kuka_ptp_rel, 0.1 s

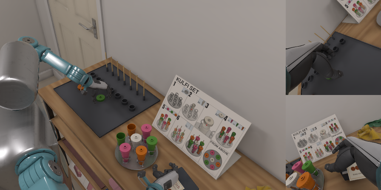R joints 33 80 -56 120 -13 -10 158, 479 -249 145, 31 84 -44, 94 -35 0, 29, tips 15 16 124, 15 77 125, 6 44 74. L joints 89 72 -103 131 39 -62 75, 436 286 94, 0 0 -100, -100 -2 0, 60, tips 15 -9 124, 21 -84 125, 4 -84 125. Torso joints 339. Base. Camera 99 -749 1083, 37 65 -67, 87 -49 1

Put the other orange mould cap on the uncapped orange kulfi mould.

L: PTP_REL {A1 -0.61, A2 3.82, A3 0.00, A4 -1.23, A5 1.07, A6 3.68, A7 -3.95}
L: GRIP(60.3)
